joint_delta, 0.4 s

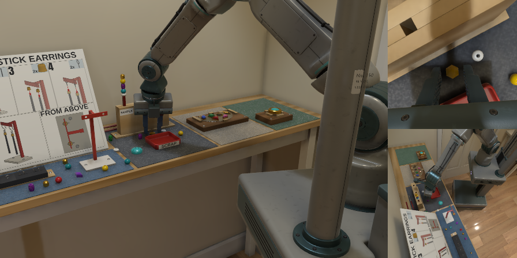R joints -37 46 6 91 -29 32 64, 556 380 22, 31 2 -95, 0 -100 -2, 30. Torso joints 473. Camera -543 446 455, 92 -16 -37, -17 -98 1

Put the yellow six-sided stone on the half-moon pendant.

R497506497500498494504500
